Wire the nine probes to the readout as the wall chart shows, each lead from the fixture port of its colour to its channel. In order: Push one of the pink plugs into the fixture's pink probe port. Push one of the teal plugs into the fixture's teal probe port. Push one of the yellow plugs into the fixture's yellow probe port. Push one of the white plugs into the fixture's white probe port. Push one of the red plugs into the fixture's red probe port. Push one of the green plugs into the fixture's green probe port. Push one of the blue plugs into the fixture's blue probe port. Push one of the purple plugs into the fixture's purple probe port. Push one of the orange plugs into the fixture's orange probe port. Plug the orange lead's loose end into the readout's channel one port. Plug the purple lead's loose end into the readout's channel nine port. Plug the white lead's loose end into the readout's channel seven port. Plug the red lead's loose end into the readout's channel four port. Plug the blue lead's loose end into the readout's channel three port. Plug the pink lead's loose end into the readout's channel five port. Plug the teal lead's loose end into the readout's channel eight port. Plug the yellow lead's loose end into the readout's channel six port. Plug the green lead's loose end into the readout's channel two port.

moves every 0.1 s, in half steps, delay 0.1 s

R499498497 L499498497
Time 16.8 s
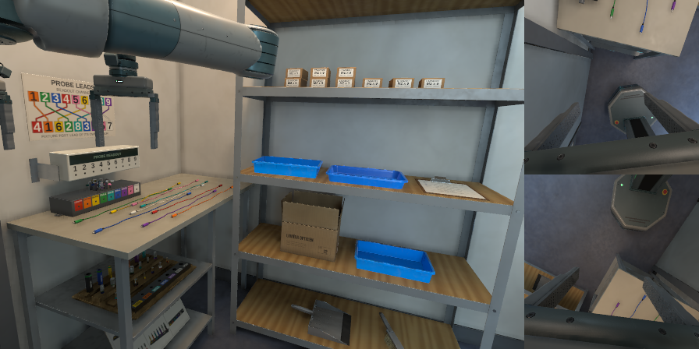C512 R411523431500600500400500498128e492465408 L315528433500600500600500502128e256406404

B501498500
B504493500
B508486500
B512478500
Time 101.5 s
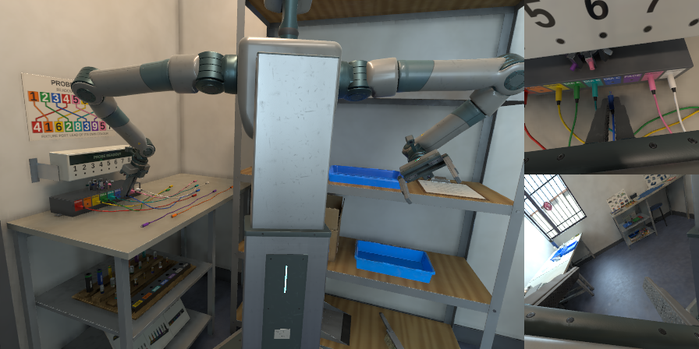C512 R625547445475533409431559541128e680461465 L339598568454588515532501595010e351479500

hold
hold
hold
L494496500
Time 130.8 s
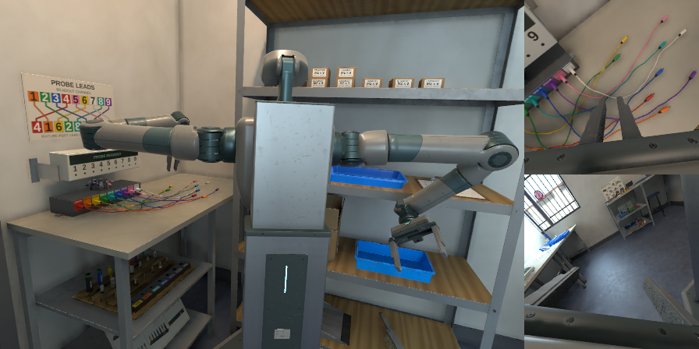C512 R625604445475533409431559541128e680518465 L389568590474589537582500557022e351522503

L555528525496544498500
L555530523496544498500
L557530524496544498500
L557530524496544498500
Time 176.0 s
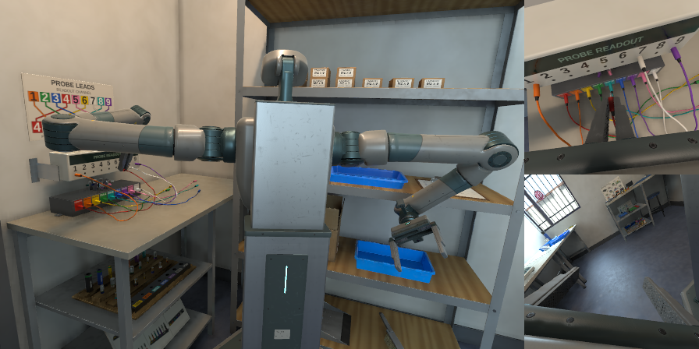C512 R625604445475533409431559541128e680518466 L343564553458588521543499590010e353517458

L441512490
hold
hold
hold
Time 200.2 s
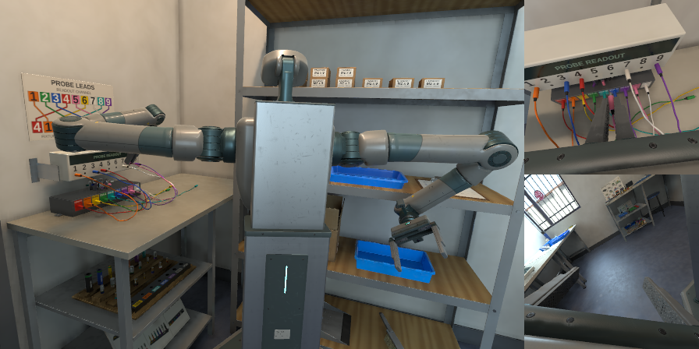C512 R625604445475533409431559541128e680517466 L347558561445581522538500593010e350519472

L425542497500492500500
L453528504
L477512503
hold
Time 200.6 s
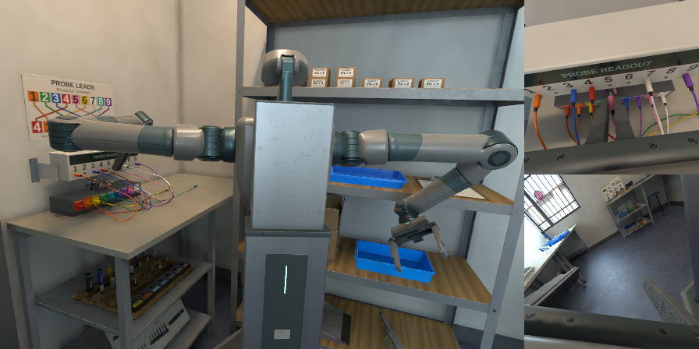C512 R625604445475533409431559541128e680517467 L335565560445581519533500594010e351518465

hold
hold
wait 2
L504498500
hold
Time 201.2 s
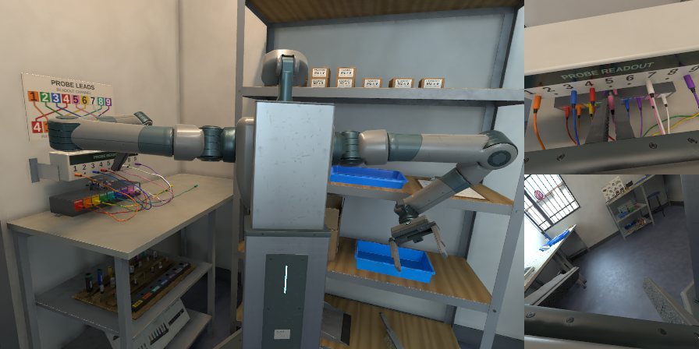C512 R625604445475533409431559541128e680517467 L335565560444581520533500594010e351518465

hold
L502500501
hold
hold
hold
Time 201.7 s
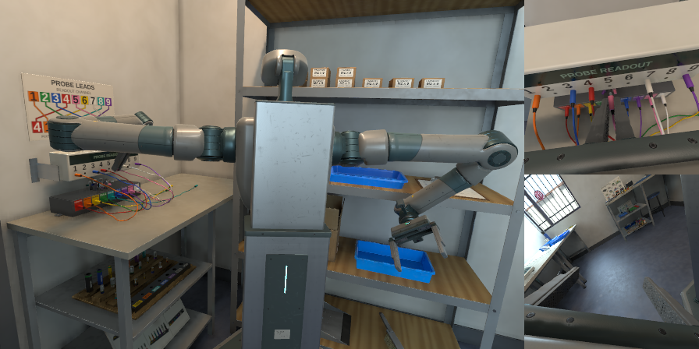C512 R625604445475533409431559541128e680517467 L335565560444581520533500594010e351518465

L490498502
L480496507502502501500
L472496510
L470498509
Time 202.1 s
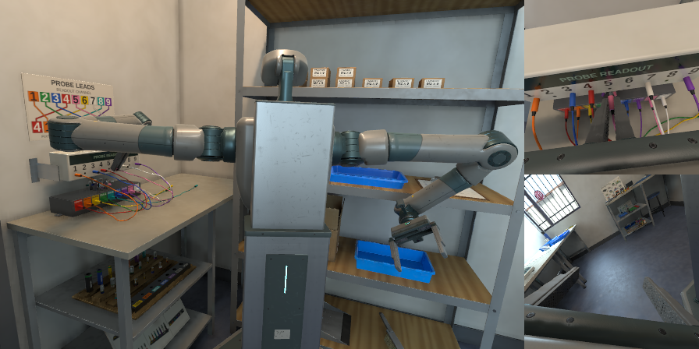C512 R625604445475533409431559541128e680517467 L333565561444581520534500594010e351518465

L470498509
L469498511
L472498510
hold
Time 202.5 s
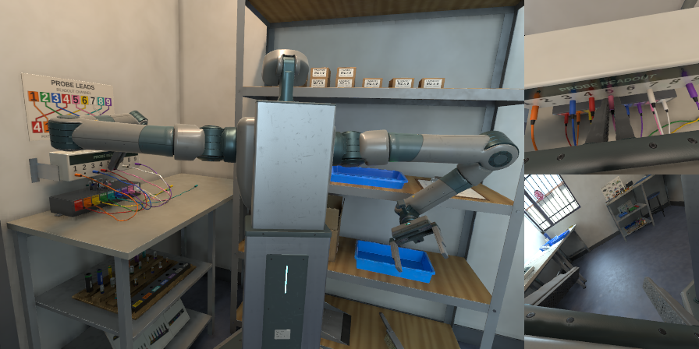C512 R625604445475533409430559541128e680517467 L330565562446582520534500594010e351518466

L481498505502500505500
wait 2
L493498501
L503498499
L503498497
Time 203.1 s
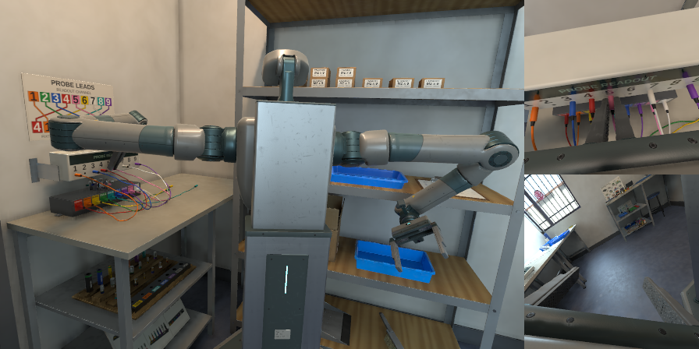C512 R625604445475533409431559541128e680517467 L330565562446582520534500594010e351518466

hold
hold
hold
hold
L503496497500500500514
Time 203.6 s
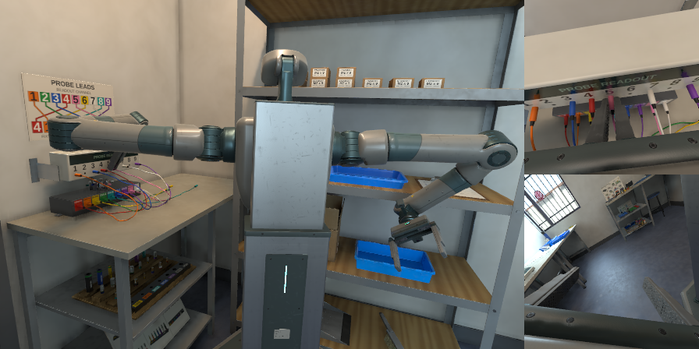C512 R625604445475533409431559541128e680517467 L330565562444580521534500594010e351518465

hold
hold
hold
L503496499
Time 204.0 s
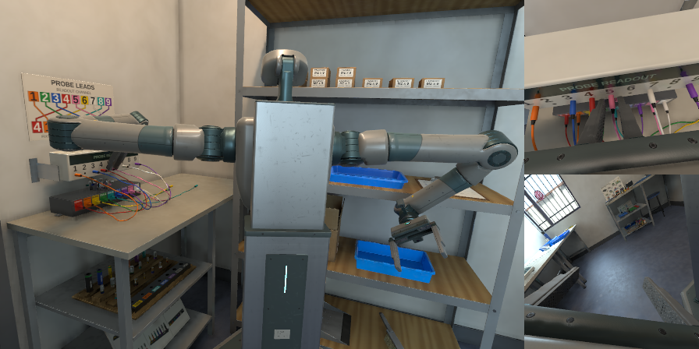C512 R625604445475533409431559541128e680517467 L330564562444581521534500594024e351518465

L516476494
L531456493500502500500
L555454519500506500500
L572470550500512500500
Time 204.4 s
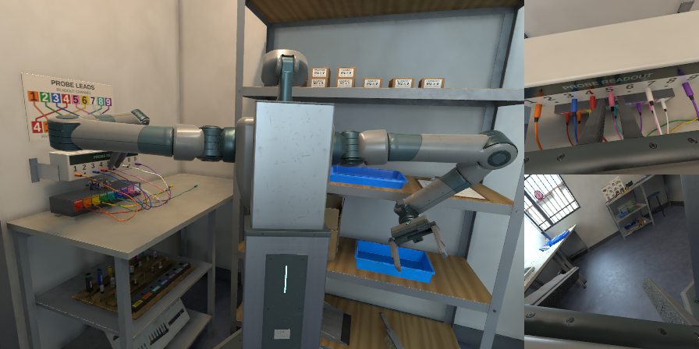C512 R625604445475533409431559541128e680517467 L332561561444581521534500594024e351518465

L582494584499520497500
L581510601499526497500
L579522607499532497500
L578526609499536497500
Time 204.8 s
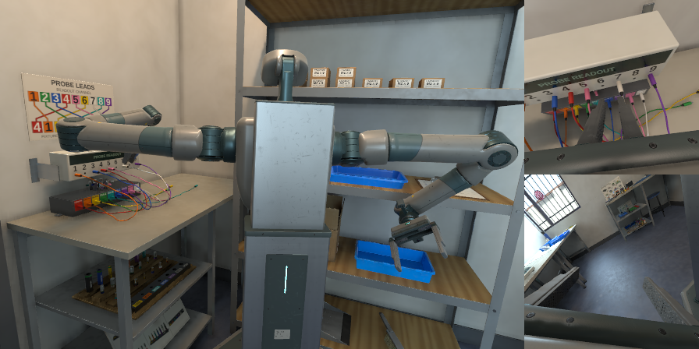C512 R625604445475533409431559541128e680517467 L346558573448581526544500590024e349520479

L578528609499540497500
L577530611499542497500
L575534610497544497500e509518582
Re499504493 L575534610497544497500e512514581
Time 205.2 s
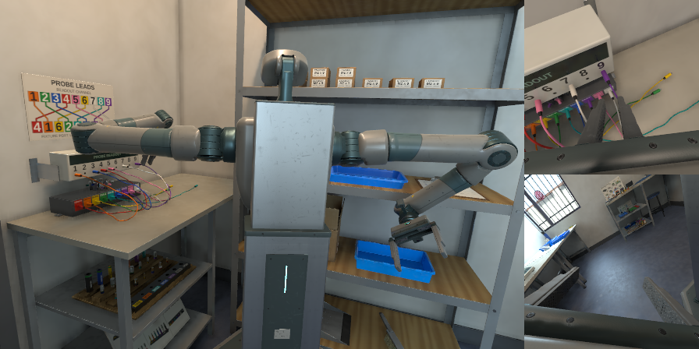C512 R625604445475533409431559541128e680517467 L359564593456582536564500577024e350524495

L574534609499546497500
L574536607499546497500
L572538606499546497500
L572538608499546497500
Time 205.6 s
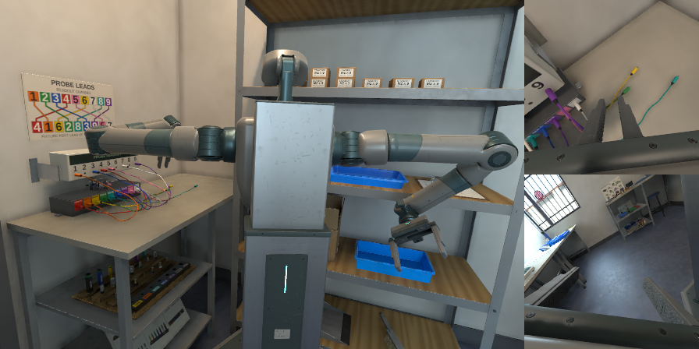C512 R625604445475533409431559541128e680518466 L370570611467584544580500560024e352527510

L572540608498546499500
L571542606498544499500
L571544604498542499500
L570546603498538499500
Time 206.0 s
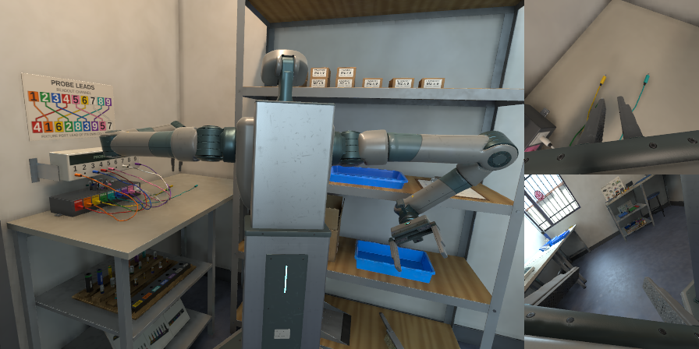C512 R625604445475533409431559541128e680518466 L385578633483585549595500532024e357532525

L568550602498536499500
L564554601498532499500
L557558591500526500500
L548558577500518500500
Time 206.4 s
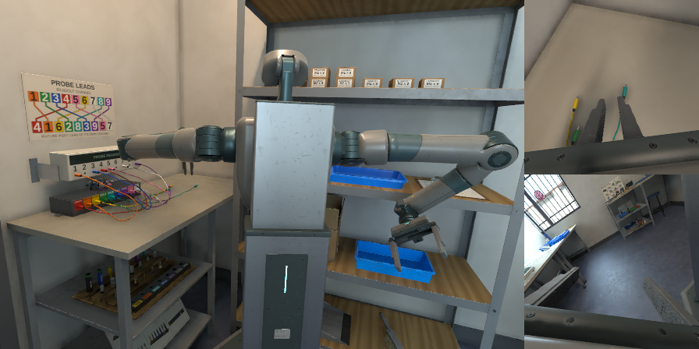C512 R625604445475533409431559541128e680518466 L397587652495587550600500510024e366537541

L530542547502510501500
hold
hold
hold
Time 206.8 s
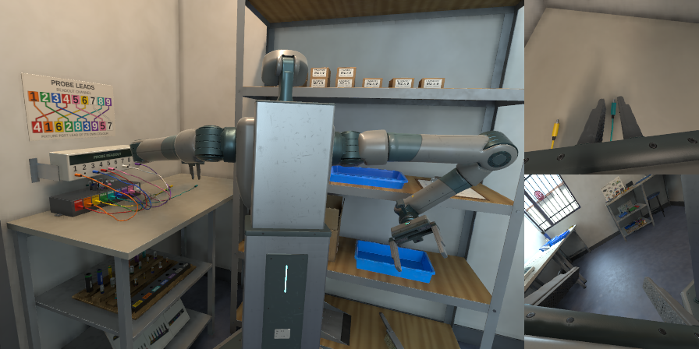C512 R625604445475533409431559541128e680518466 L403595662499587550600500501024e373541549

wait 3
L498498499
hold
hold
L499498497
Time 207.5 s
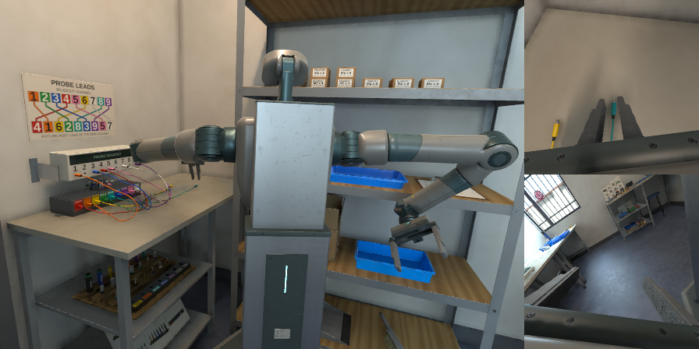C512 R625604445475533409431559541128e680518466 L403595662499586550600500501024e373541549

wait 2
L497524492498490499503
L495550487498482499500
L497564488500484500500
L497554492
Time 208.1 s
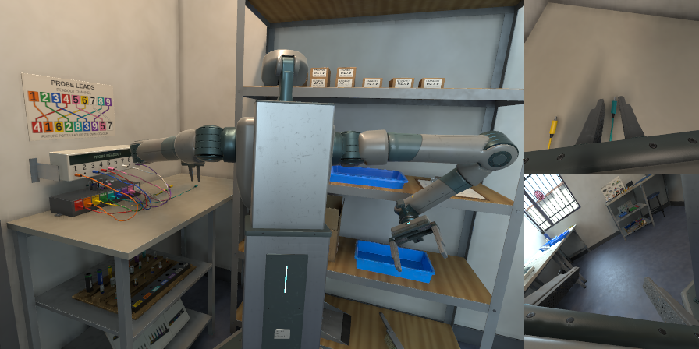C512 R625604445475533409431559541128e680518466 L403599661497587549600500506027e373543549

L498532495
hold
hold
hold
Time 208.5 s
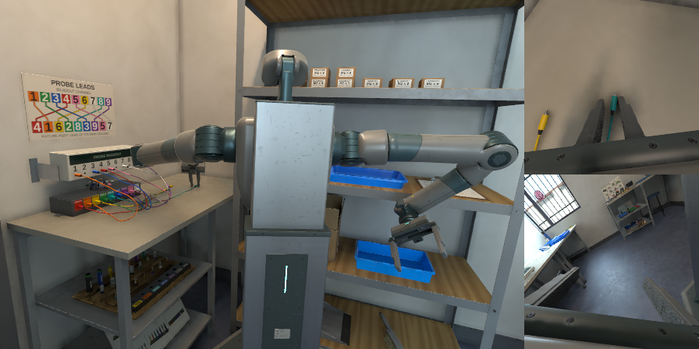C512 R625604445475533409431559541128e680518466 L402607661495587550600500510027e373546548

L501498498500500500472
hold
hold
hold
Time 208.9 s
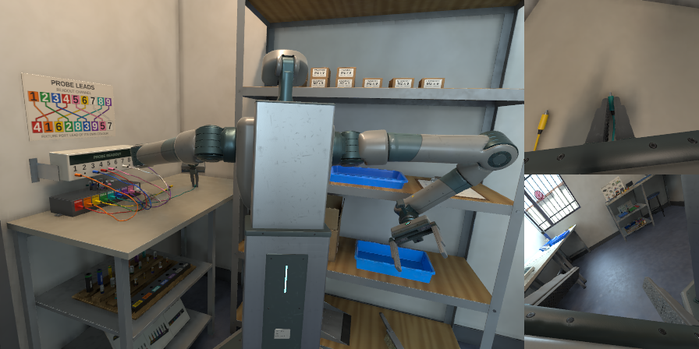C512 R625604445475533409431559541128e680518466 L402606661495587550600500510010e373546548

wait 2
L497466497501496498500
L496432494499492497500
L490398487498484499500
L487386479498478499500
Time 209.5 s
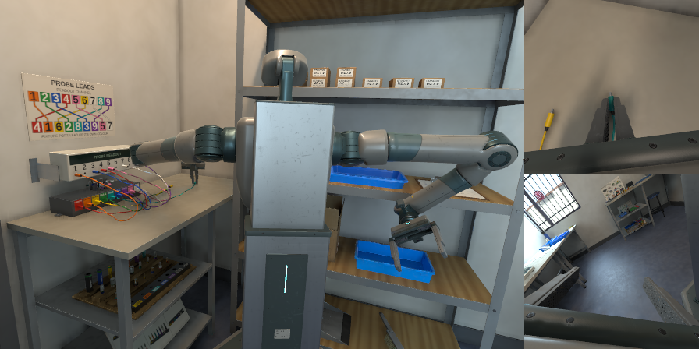C512 R625604445475533409431559541128e680518466 L402600660494587550599499513010e372544548

L480382465500472500500
L470386453498470499500
L462396436498466499500
L455406422498464499500
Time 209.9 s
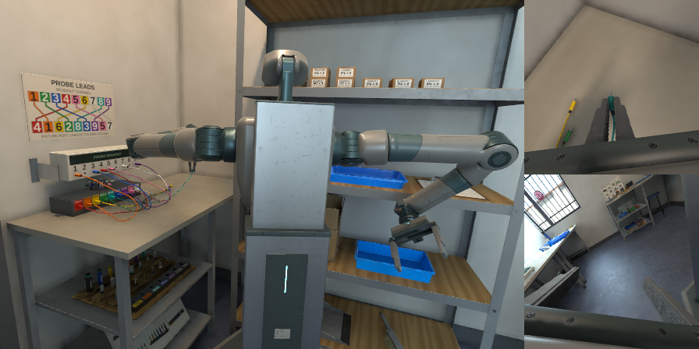C512 R625604445475533409431559541128e680518466 L399582655487587548596499527010e370536547

L449420409497462501500
L444430401497462501500
L442440395498460499500
L440448390498460499500e466468442
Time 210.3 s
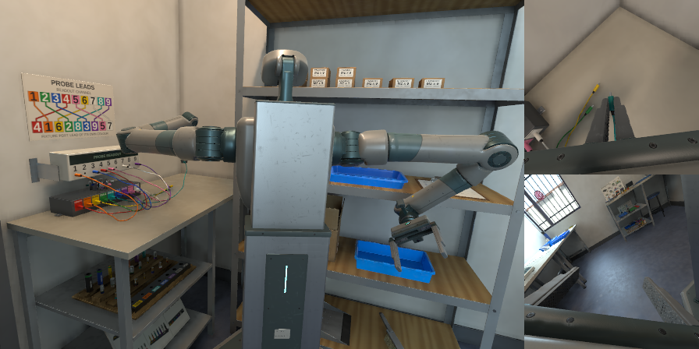C512 R625604445475533409431559541128e680518466 L390565638476587543587499550010e365529540

L439458387496458498500
L438466385496458498500
L436472384496460498500
L437476382498460499500
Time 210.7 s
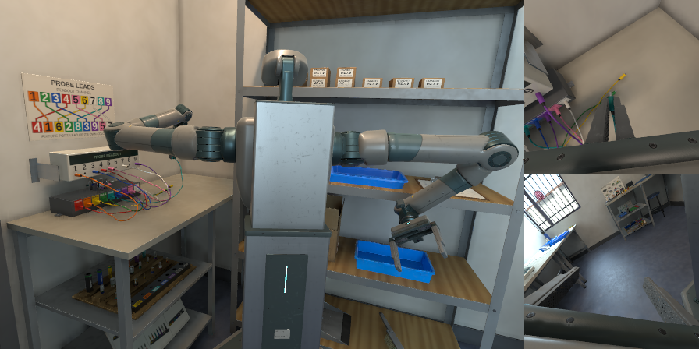C512 R625604445475533409431559541128e680518466 L379558619467587535571499570010e358524528

L437480380498460499500
L437488382498462499500
L429500390496464498500
L419514403496466498500
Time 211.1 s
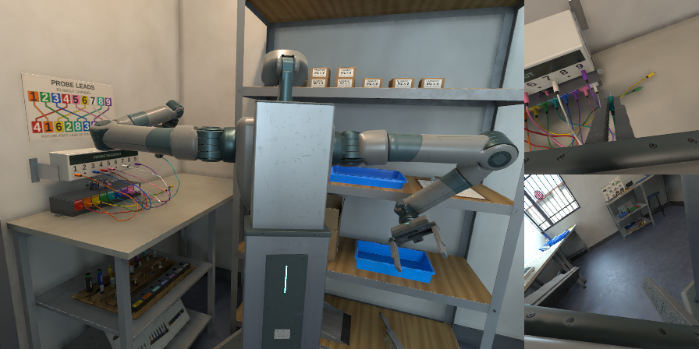C512 R625604445475533409431559541128e680518466 L368555598460588526553499585010e353523514

L409530433498470499500
L404542464498474499500
L411548491499482502500
L423542507499488502500
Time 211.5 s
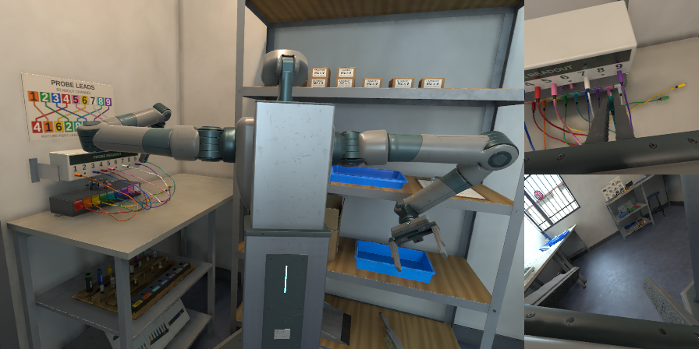C512 R625604445475533409431559541128e680518466 L355559587457588518539500592010e350523501

L451526508
L477510503
hold
hold
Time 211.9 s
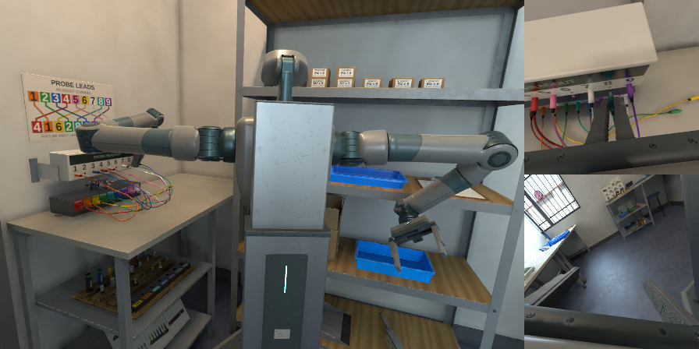C512 R625604445475533409431559541128e680518466 L344565589456588515534500594010e350524499

hold
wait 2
L503498499
hold
hold
